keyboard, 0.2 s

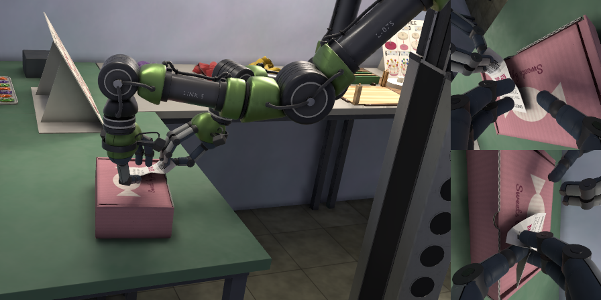R -64 533 1184, -73 59 -34, -54 -81 -24, 0, tips 0 -5 144, 12 2 145, -12 4 145. L -116 520 1091, 24 77 59, -21 64 -74, 24, tips 0 21 146, 12 -21 147, -12 -20 147. Base. Camera 650, 5 38 92, 99 -13 0

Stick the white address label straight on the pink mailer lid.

L> a4 f4 w2 l1 x9 thumb 0 -3 0 index 0 3 0 middle 0 4 0
